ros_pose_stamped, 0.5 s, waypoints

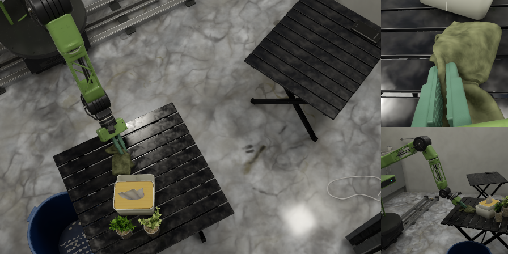R 1060 30 520, 81 2 -59, 13 -98 15, 7. Camera 1805 -63 2257, -37 20 -91, 50 87 -1
pose: {position: {x: 1.0597, y: 0.0302, z: 0.5200}, orientation: {x: 0.886, y: 0.090, z: 0.453, w: 0.037}}
gripper: {position: 0.0074}

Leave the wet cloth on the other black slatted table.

pose: {position: {x: 1.0623, y: 0.0777, z: 0.5199}, orientation: {x: 0.884, y: 0.113, z: 0.453, w: 0.025}}
gripper: {position: 0.0010}
